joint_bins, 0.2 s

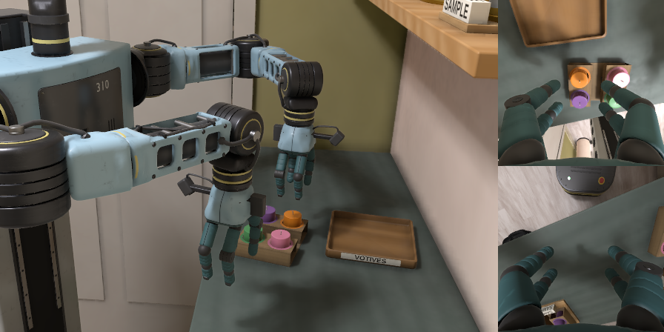R joints 97 24 -94 102 96 -86 -17, 427 -27 117, 0 2 -100, -7 100 2, 74, tips 19 -45 131, 19 45 131, -19 44 131, -19 -44 131. L joints 88 71 -84 121 -88 94 -33, 407 276 123, 1 0 -100, 14 -99 1, 55, tips 18 35 131, 19 -36 131, -19 -36 131, -19 35 131. Torso joints 655. Base. Camera 785 -687 593, -41 82 -39, 89 46 3

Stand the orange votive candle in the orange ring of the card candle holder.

128 128 128 128 128 128 128 169 128 128 128 128 128 128 128 128 128 128 128 128 128 128 128 128 128 128 128 125 128 128 128 128 128 128 128 128 128 128 128 128 128 128 128 128
